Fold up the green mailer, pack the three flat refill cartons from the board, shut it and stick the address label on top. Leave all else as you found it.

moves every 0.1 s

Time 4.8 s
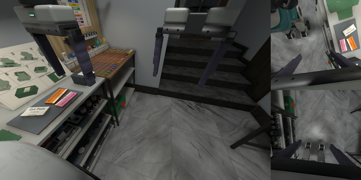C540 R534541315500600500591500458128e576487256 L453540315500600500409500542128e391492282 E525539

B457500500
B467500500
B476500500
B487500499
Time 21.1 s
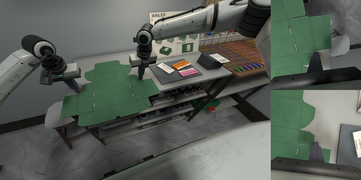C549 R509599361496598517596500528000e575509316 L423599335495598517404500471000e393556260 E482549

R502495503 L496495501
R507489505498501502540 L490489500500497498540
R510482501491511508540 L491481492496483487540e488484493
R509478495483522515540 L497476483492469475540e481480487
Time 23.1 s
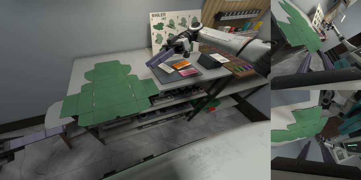C549 R517564344419536454526452417044e605536307 L436591279584523549539411475044e370531186 E482549

R499492496474507500500e499519499 L517521481482473465500
R500495498485504500500e499513500 L521523497487472467500
R500498500494502500500 L519520504492477475500
L511512504496487487500
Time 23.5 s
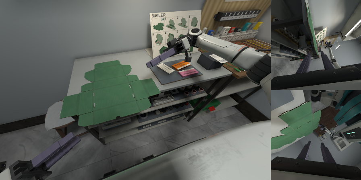C549 R517562343416526452522436427044e605543307 L444600277566501575502400499044e371541186 E482549

R500500500500500500500 L504504502498495495500
L501501501
hold
hold
hold
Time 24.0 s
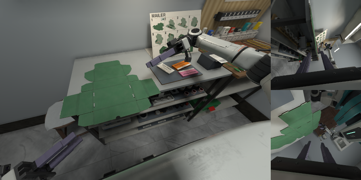C549 R517562343416526452522436427044e604542307 L444600277565500576499400500044e371544185 E482549

L515499518500500500493
L529499535
L535498542
L532499539
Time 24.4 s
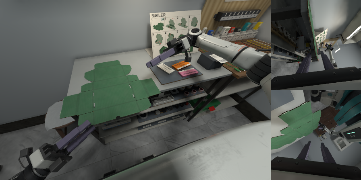C549 R517562343416526452522436427044e604542307 L456600291565499576499400500040e374557188 E482549

L520499524
L507500508500500501464
hold
hold
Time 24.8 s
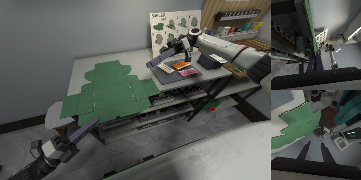C549 R517562343416526452522436427044e604542307 L459600295565500576500400500003e376564191 E482549

hold
L500500500501499500500
L500502498507499502500
L501504495515500504500
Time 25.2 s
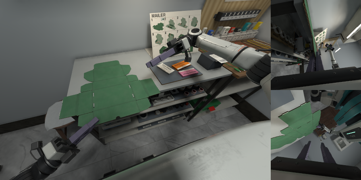C549 R517562343416526452522436427044e604542307 L459601294564496577502400493003e376566190 E482549

L503506492525500507500
L503508490534500510500
L503509489539500512500
L503509490540500512500
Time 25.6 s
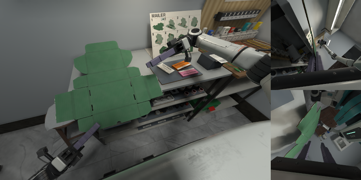C549 R517562343416526452522436427044e605542307 L461604290568469567516418445003e383579192 E482549

L503507493535499510500
L502504496526499508500
L501501498514500505500
hold
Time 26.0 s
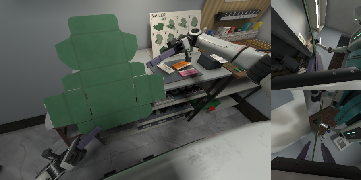C549 R517562343416526452522436427044e605542307 L461606288571456554524442422003e391588197 E482549

hold
R481500494e496507502
R461500488e490517504 L500500500
R453501485e486522505
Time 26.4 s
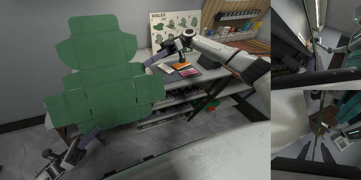C549 R506562340417526452522436427044e602546308 L461606288571456555524441422003e391588197 E482549

R456501486500500500492
R461504484
R467507483500500500460
R480506488500501500460
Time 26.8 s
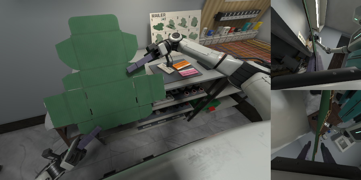C549 R490564333417527451522436427034e597551310 L461606288571456555524441422003e391588197 E482549

R493503496500501501460
R500501500500500501477
R501500501500500500500
L500500500
